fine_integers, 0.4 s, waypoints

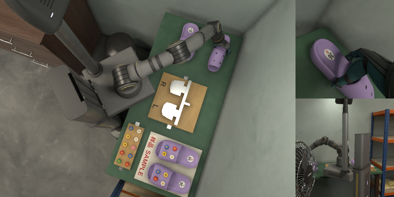R 640 -40 24, -4 -4 -100, 61 -79 0, 64, tips 12 -1 105, 18 75 106, 4 76 105. Base. Camera 36 -265 1236, 7 14 -99, 89 -46 0
64003,-4007,2387,29545,10057,-818,6446,1197,-126,10529,1777,7511,10594,360,7649,10541,0,0,0

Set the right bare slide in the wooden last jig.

64082,-3994,5301,29516,10082,-841,4704,1313,2925,10496,1724,5447,10419,401,6591,10445,20,12,-1
